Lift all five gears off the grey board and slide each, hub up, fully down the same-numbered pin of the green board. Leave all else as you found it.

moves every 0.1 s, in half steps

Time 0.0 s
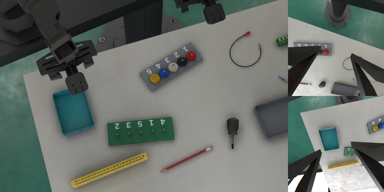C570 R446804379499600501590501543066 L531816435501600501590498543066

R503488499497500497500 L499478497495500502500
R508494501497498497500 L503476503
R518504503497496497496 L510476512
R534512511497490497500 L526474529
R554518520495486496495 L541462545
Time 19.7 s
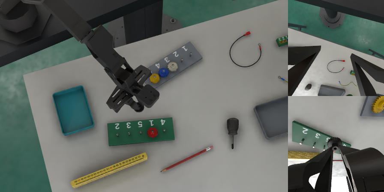C570 R490838364527593475561503579013 L548816454502600502590498543066

R435500399496526499500
R445498413497522497500
R458498429497516497500
R472502449497510497500
R486506469
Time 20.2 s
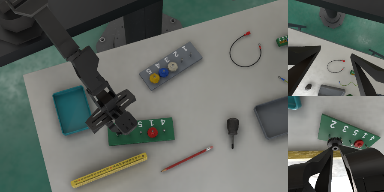C570 R477841348522594472572504569013 L548816454502600502590498543066

R495506483497502497500
R501506492
hold
hold
hold
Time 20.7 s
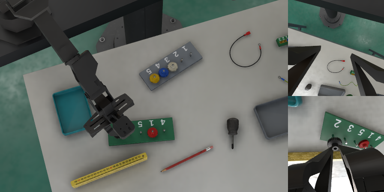C570 R476844347522593472572504569013 L548816454502600502590498543066

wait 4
R500494496497500501500
R500496496499498502500
R500498496
R500498496499498502500
R503496492
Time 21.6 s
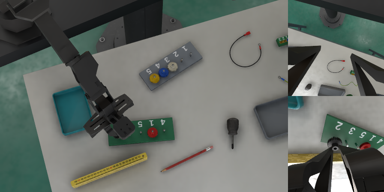C570 R476845347521594473572505570013 L548816454501600502590498543066

R503496492
R503500492
R503504492
R502506494
R503504497500500500500
hold
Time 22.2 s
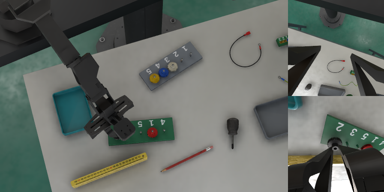C570 R476847347520594473572505570013 L548816454501600502590498543066

hold
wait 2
R507478492494500493500
R505472491490500488500
R505490493492500488500
R501506496496500492500
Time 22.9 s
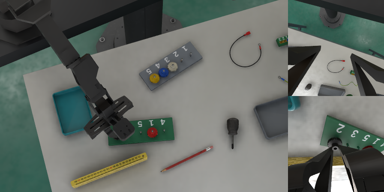C570 R476849347522594472571504570013 L548816454501600502590498543066

R501506496
R501508496
hold
hold
R501500496498500499515
